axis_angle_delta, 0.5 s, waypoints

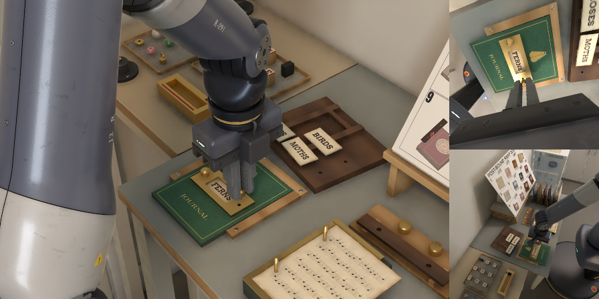R 423 121 47, 0 0 -100, 99 -12 0, 11. Camera -31 -360 686, 50 56 -65, 72 -69 -4

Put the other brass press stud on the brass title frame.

position: -0.3 0.1 -0.6; rotation: 0.75 0.39 -0.53 0.1; gripper: 0.0
